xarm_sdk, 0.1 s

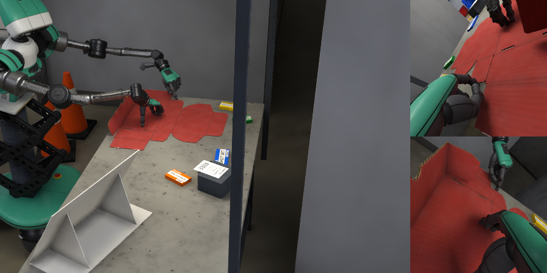R 692 -36 795, 3 2 -100, 24 97 3, 96, tips 15 -13 122, 21 106 124, 4 106 125, -13 107 122, -28 104 102. L 737 255 780, 25 -5 -97, -62 76 -20, 0, tips 33 -78 94, 26 -105 123, 5 -40 64, -10 -38 59, -22 -38 54. Base. Camera 1363 -2210 2071, -16 84 -52, 98 18 0
right.set_servo_cartesian([691.7, -36.2, 794.6, 178.2, 1.4, 166.0])
right.set_gripper_position(850)
right.move_thumb(15.3, -13.1, 121.7)
right.move_index(21.2, 105.7, 124.2)
right.move_middle(4.0, 106.3, 125.0)
right.move_ring(-12.7, 106.7, 121.7)
right.move_little(-28.2, 104.3, 102.1)
left.set_servo_cartesian([736.9, 255.3, 779.7, -168.2, 9.0, -138.8])
left.set_gripper_position(0)
left.move_thumb(32.7, -77.8, 94.5)
left.move_index(25.6, -104.7, 123.2)
left.move_middle(5.3, -40.1, 63.7)
left.move_ring(-9.6, -37.5, 58.9)
left.move_little(-21.8, -37.6, 54.3)
base.move(0.0, 0.0, 0.0)

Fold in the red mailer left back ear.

right.set_servo_cartesian([690.2, -36.9, 769.2, 180.1, 0.0, 165.8])
right.move_thumb(18.8, -8.4, 123.1)
right.move_index(21.1, 106.2, 124.3)
right.move_middle(3.0, 108.6, 127.1)
right.move_ring(-12.6, 106.8, 121.6)
right.move_little(-28.2, 104.8, 102.7)
left.set_servo_cartesian([739.5, 250.0, 766.6, -162.7, 3.4, -138.8])
left.set_gripper_position(1)
left.move_index(31.1, -109.6, 121.2)
left.move_middle(5.3, -40.4, 64.2)
left.move_ring(-9.5, -37.8, 59.6)
left.move_little(-21.7, -37.6, 54.2)
base.move(0.0, -0.1, 0.0)
